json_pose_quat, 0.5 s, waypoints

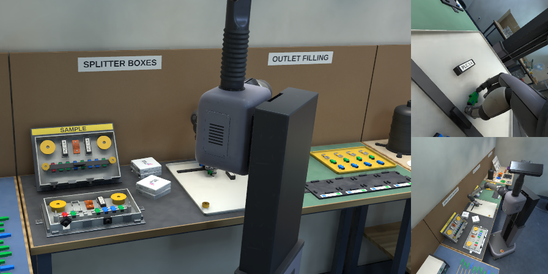R 299 -425 16, 0 0 -100, -79 61 0, 23, tips 13 15 105, 13 63 105, 5 37 62, -8 34 55. Base. Camera -512 1246 857, 42 -83 -36, -88 -47 6
{"arm": {"position": [0.299, -0.425, 0.016], "rotation": [0.001, 0.442, -0.897, 0.000], "gripper": 0.023, "thumb": [0.013, 0.015, 0.105], "index": [0.013, 0.063, 0.105], "middle": [0.005, 0.037, 0.062], "ring": [-0.008, 0.034, 0.055]}, "base": [0.000, 0.000, 0.000]}

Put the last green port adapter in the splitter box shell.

{"arm": {"position": [0.300, -0.420, 0.042], "rotation": [0.000, 0.452, -0.892, 0.000], "gripper": 0.003, "thumb": [0.013, 0.021, 0.105], "index": [0.013, 0.057, 0.105]}}
